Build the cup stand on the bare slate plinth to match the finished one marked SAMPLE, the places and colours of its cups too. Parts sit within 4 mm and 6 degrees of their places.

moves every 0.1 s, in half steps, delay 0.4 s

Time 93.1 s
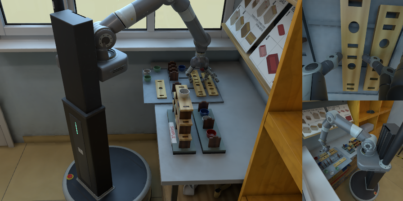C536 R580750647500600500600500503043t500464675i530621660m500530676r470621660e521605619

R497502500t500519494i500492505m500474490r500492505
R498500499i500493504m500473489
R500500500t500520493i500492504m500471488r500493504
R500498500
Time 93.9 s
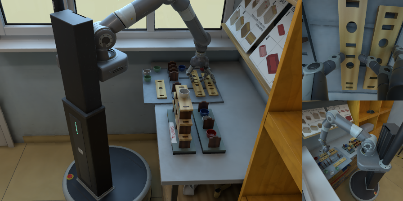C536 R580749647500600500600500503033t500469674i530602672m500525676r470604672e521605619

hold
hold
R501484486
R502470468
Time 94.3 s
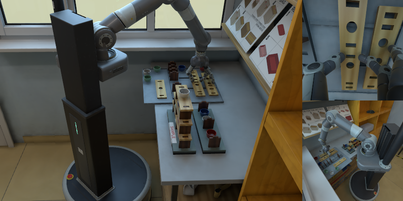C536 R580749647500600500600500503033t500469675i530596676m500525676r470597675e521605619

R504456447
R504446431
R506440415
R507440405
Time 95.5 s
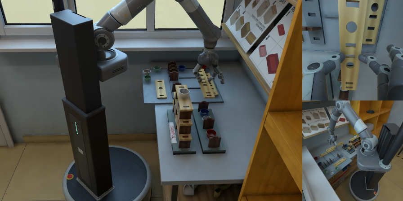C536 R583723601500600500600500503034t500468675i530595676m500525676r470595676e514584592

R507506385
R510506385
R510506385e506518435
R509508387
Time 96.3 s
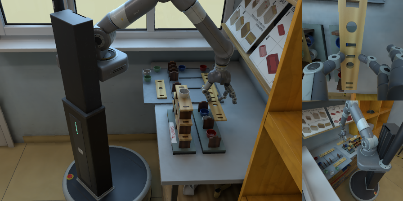C536 R588724550499600500600501503034t500468675i530595676m500525676r470595676e516589566

R502502476
hold
R500498500
hold
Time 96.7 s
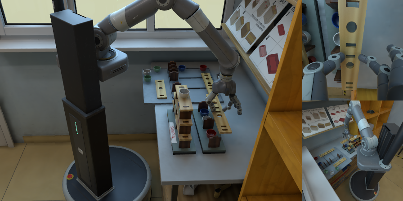C536 R589725534500600500600500502034t500468675i530595676m500525676r470595676e517593558

hold
hold
R482502501
R464506500
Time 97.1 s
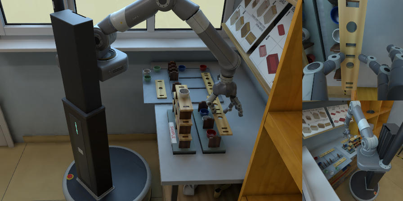C536 R589726533500600500600500502034t500468675i530595676m500525676r470595676e517593557

R457508499501498498500
R459508500
R469512501
R480512499
hold
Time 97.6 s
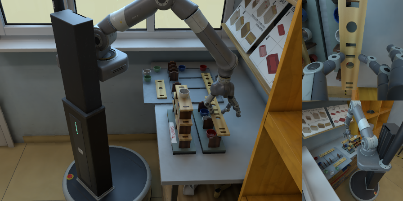C536 R584727533500600500600500502034t500468675i530595676m500525676r470595676e514590557

R497500500
hold
hold
R500500500
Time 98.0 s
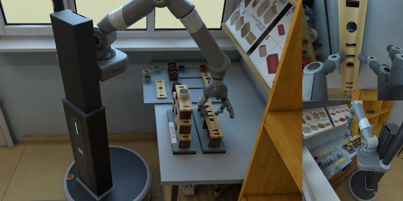C536 R578729533501600500600499503034t500468675i530595676m500525676r470595676e513589556

R500504500
R500508500500502500500
R500508500
R500508500
R500510500
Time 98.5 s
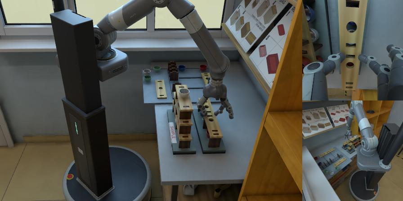C536 R578729533500600500600500503034t500468675i530595676m500525676r470595676e513589556

R500510500
R500506500
R500504500
hold
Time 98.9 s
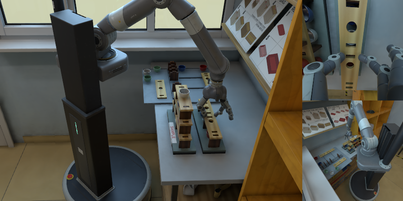C536 R578731533500600500600500502034t500468675i530595676m500525676r470595676e514590556

hold
R500502500t500521493i500501499m500471487r500501500
Rt500511497i500511494m500484494r500511494
R500500500t500497500i500524486m500504500r500520489
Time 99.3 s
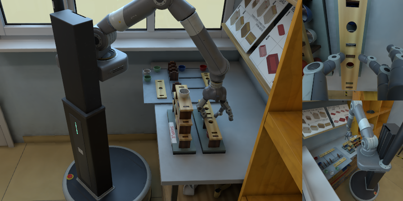C536 R578732533500600500600500502034t500468675i530595676m500525676r470595676e514591555

R500496500t500491501i500522486m500513502r500518489
R499478504t500489501i500516489m500516502r500516489
R497456510i500506495m500513502r500514489
R493430525t500495500m500505500r500510492
R486416543t500496500i500505496m500503500r500506495
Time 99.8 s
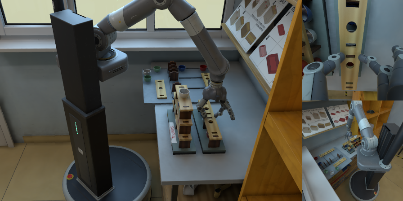C536 R578732533500600500600500502038t500467675i530616665m500528676r470611667e514591556

R483420563t500495500i500505496m500505500
R476436584
R471460600
R468482613
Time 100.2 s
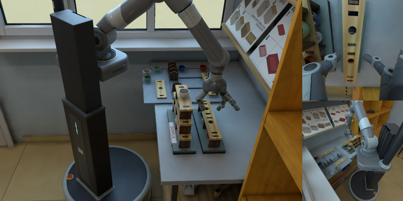C536 R577718538501600500600499502059t500458675i530621660m500540678r470624658e507581561

R467502617i500502498
R467518617
R469528616
R467534615e503502541
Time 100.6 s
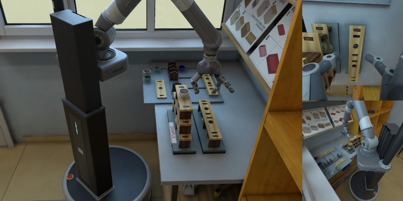C536 R570708560501600500600499502067t500454675i530623659m500544678r470624657e499571573

R467536615i500503497
R467536615502498501500
R467534615
R467532615
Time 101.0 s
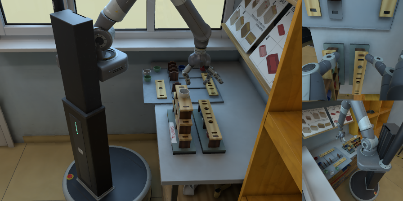C536 R563714586501600500600499502067t500454675i530623659m500544678r470624657e498570583

R467532615
R467532615
R469532616
R468530613
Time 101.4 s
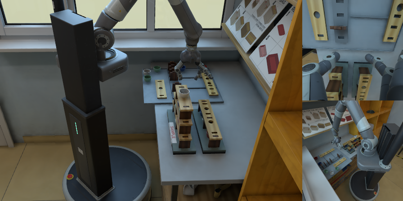C536 R555722612500600500600500502067t500454675i530622659m500544678r470624657e500572596

R469528606
R472524596
R477518574
R486512550
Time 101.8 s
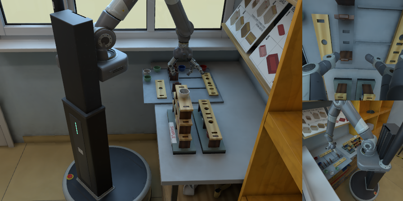C536 R548729637500600500600500502067t500454675i530622659m500544678r470624657e501577612

R493506525
hold
hold
hold
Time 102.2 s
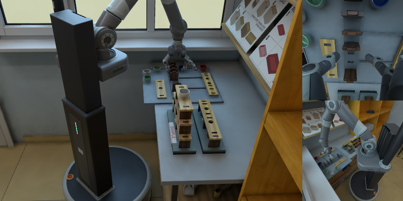C536 R543733654500600500600500502067t500454675i530622659m500544678r470624657e499581623

R501514498
R501528498t500504500i500502498m500496500
R500532500t500505500m500495500
R500528500m500495500
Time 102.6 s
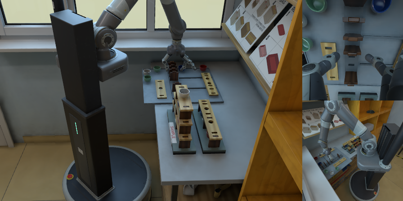C536 R543733655500600500600500502067t500454675i530622659m500544678r470624657e499581623

R498524499t500505500i500503497m500495500
R498516499t500505500m500495500
R500508500m500495500
Rt500505500m500495500
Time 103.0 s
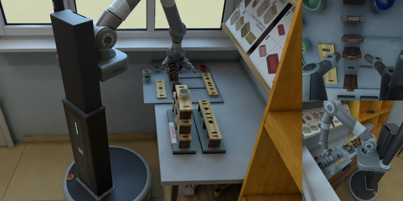C536 R543740655500600500600500502060t500458676i530621660m500540678r470624657e503585625

Rt500499500m500494500
Rt500503500i500503497m500494499r500499501
Rt500509498i500500499m500486496r500494505
Rt500516496i500496503m500478493r500493506
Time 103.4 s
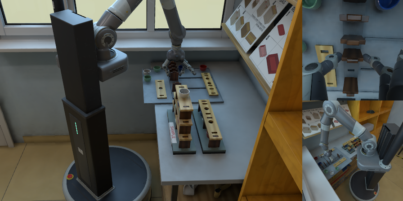C536 R543742655500600500600500502052t500461676i530621660m500536678r470624657e504587626

R500498497t500517496i500494505m500477493r500492506
R502484494t500518496i500494504m500477493r500492506
R506470487t500517496i500496503r500492506
R512460466i500496502r500492505
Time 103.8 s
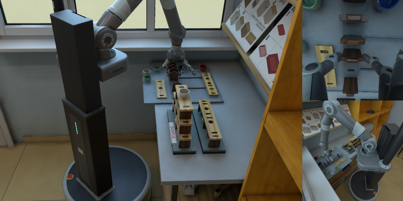C536 R543742655500600500600500502049t500461676i530617664m500533678r470620660e504587626

R518452445i500495503r500492505
R526442429r500492505
R529436416i500494504r500492505
R533440408i500494503r500492505
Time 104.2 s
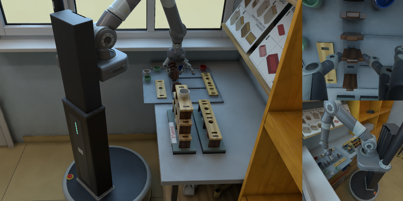C536 R544736651500600500600500502048t500462675i530610669m500534678r470611667e502582622

R535448402r500491504
R537460396
R538474392i500496502e504490437
R539486390
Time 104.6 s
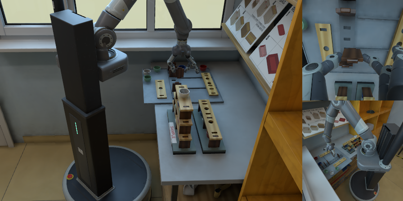C536 R551723633500600501600499503048t500462675i530604673m500534678r470602673e498573608

R541492389i500495502r500499501
R541494389
R539496390
R541496389
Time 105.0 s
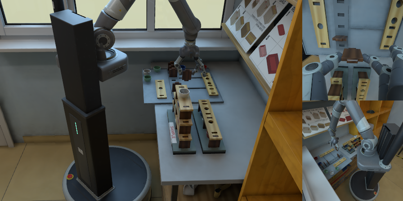C536 R559717609500600501600500503048t500462675i530599675m500534678r470595676e499570594

R538498392
R535504399
R529512413
R524516435
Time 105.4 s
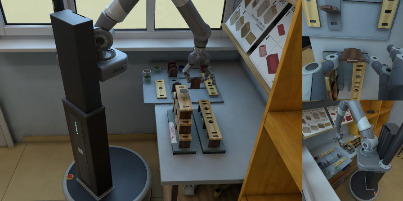C536 R568715584500600501600500503048t500462675i530595676m500534678r470594676e502573582

R515516456
R508508478
hold
hold
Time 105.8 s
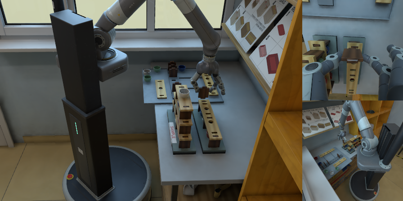C536 R575718565500600501600500503048t500462675i530595676m500534678r470594677e507578573

hold
hold
R499504502496500499500
R500508503
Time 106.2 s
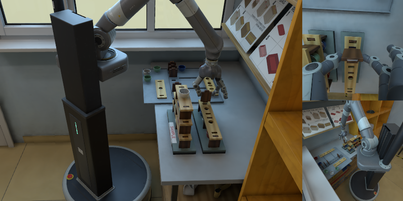C536 R576719562500600501600500502048t500462675i530595676m500534678r470594677e508579572

R500510503
R500510500498502499500
R498510499
R499510502
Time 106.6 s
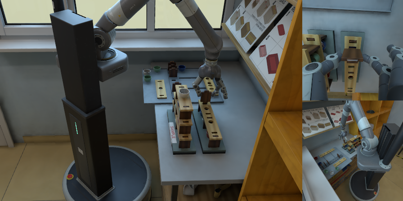C536 R576720563500600499600500502048t500462675i530595676m500534678r470594677e508579573

R500510500
R500508500
R500504500
hold
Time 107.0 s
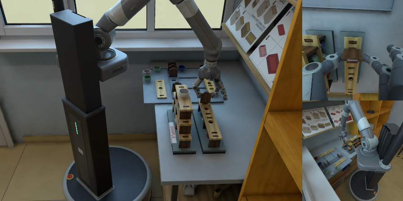C536 R576722563501600498600499502048t500462675i530595676m500534678r470594677e509580574

R500500500
hold
Rt500515496i500499500m500479494
Rt500507499m500490498
Rt500499500i500501500m500501500
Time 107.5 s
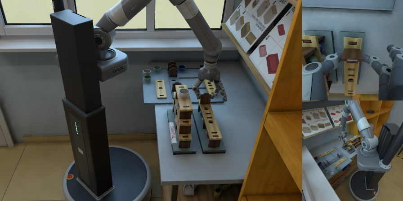C536 R576723563501600498600499502048t500462675i530595676m500534678r470594677e510581574

Rt500498500i500501500m500502500
Rt500497500m500502500
R500486500t500496500m500503500
R499464502t500491500i500511494m500509500r500511494
R491454511497500500500t500492500i500517491m500508500r500517491
R478460524497498500500t500499500i500517490m500502500r500517491
R464476545497494500500i500516489m500499500r500516489
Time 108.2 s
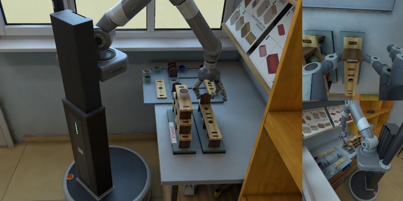C536 R576723562501600498600499502053t500460676i530596676m500536678r470594677e509580574

R449488564497492500500i500513490r500514489
R435500581496492502500i500510492r500511491
R427510590494490501500i500506495r500508494
R425516594494490501500r500504497e470480547
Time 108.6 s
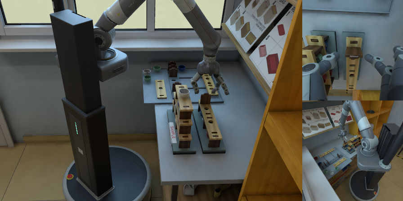C536 R573714566501600497600499503066t500454676i530612667m500543678r470611668e503573578

R425520594494490501500e474486548
R425522591494490501500i500501499
R423522592494490501500
R425520594494490501500
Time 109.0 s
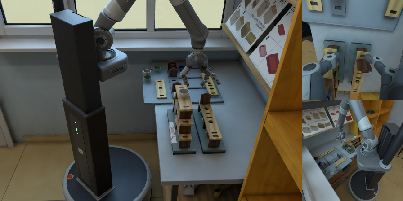C536 R558715584502600493599499510062t500456676i530623658m500542678r470624657e495568588

R425522594496490502500
R426522592497490500500
R425522591496490499500
R423524592496488499500
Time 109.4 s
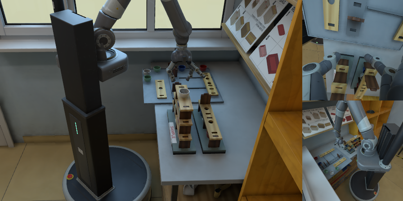C536 R541720605503599489598499518062t500456676i530624657m500542678r470625657e489566602

R426528592496490499500
R427532590496490499500
R426538589496490499500
R433542580497490500500
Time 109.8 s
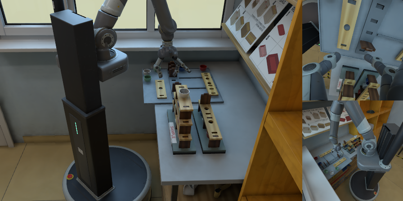C536 R524725626505599485597499525062t500456676i530624657m500542678r470625657e483567618

R444546570497492500500
R457544553497494500500
R472538534500496500500
R486524517
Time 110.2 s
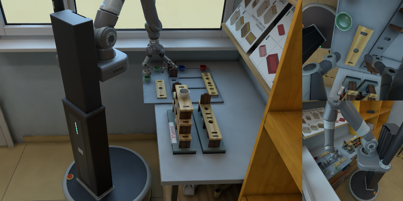C536 R508732645507598481595500533062t500456676i530624657m500542678r470625657e476573635

R496508505
R500500500
R498500499500498500500
hold
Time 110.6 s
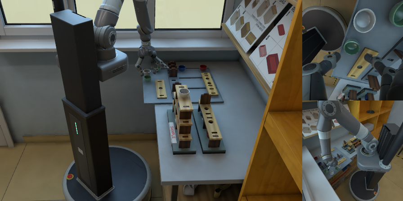C536 R499742656508598480593500536062t500456676i530624657m500542678r470625657e473580646

R500500500
R502508501
R502518501t500501500m500498500
R500526500t500505500m500495500
